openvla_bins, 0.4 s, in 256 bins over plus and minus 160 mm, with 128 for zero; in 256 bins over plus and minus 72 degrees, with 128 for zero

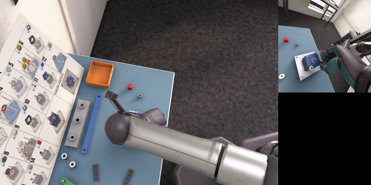R 30 108 838, -7 41 91, 86 -44 26, 17, tips 15 31 124, 24 62 126, 7 63 125, -10 41 66, -21 39 60. Base. Camera 925, 6 -42 -91

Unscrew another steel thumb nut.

128 132 137 126 141 156 43 128 128 128 128 128 128 128 128 128 128 128 128 128 128 128 128 128 128
